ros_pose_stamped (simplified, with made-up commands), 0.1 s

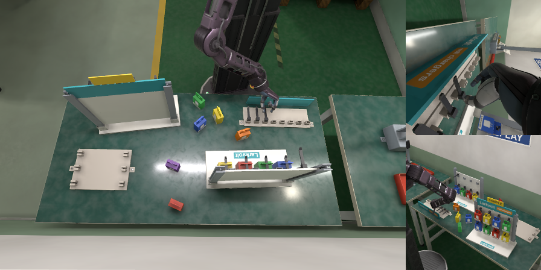R 384 -27 68, 66 -14 -74, 20 98 0, 14, tips 12 21 104, 13 57 105, 5 36 62, -9 34 56, -18 33 50. Base. Camera 746 -446 920, -33 11 -94, 20 98 4
pose: {position: {x: 0.3842, y: -0.0270, z: 0.0676}, orientation: {x: 0.093, y: 0.927, z: -0.037, w: 0.361}}
gripper: {position: 0.0136}
thumb: {thumb_x: 0.0124, thumb_y: 0.0206, thumb_z: 0.1043}
index: {index_x: 0.0128, index_y: 0.0573, index_z: 0.1049}
middle: {middle_x: 0.0055, middle_y: 0.0363, middle_z: 0.0619}
ring: {ring_x: -0.0087, ring_y: 0.0340, ring_z: 0.0557}
little: {little_x: -0.0180, little_y: 0.0330, little_z: 0.0500}
base: {forward: 0.0000, left: 0.0000, turn_left: 0.000}

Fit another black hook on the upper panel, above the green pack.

pose: {position: {x: 0.3882, y: -0.0276, z: 0.0641}, orientation: {x: 0.096, y: 0.926, z: -0.036, w: 0.364}}
gripper: {position: 0.0139}
thumb: {thumb_x: 0.0131, thumb_y: 0.0209, thumb_z: 0.1042}
index: {index_x: 0.0127, index_y: 0.0576, index_z: 0.1049}
middle: {middle_x: 0.0055, middle_y: 0.0363, middle_z: 0.0620}
ring: {ring_x: -0.0087, ring_y: 0.0340, ring_z: 0.0558}
little: {little_x: -0.0178, little_y: 0.0331, little_z: 0.0500}
base: {forward: 0.0000, left: -0.0002, turn_left: 0.000}
